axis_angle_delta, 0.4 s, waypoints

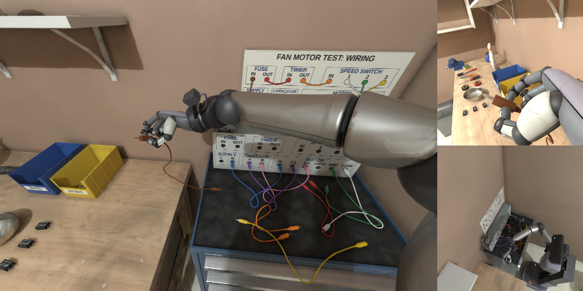R 415 198 1310, -57 64 -51, 71 70 8, 2, tips 14 28 90, 17 47 92, 5 38 52, -9 36 47. Base. Head 6 38. Camera 137 8 1529, 78 8 -61, 10 -100 0

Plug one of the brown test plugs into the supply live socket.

position: -3.2 -10.2 4.0; rotation: 0.90 -0.19 -0.39 12.1; gripper: 0.0; thumb: 0.2 1.4 -0.7; index: 0.1 -1.2 -0.8; middle: 0.0 0.0 0.0; ring: 0.0 0.0 0.0
base: 0.0 0.0 0.0
head: -0.1 0.0
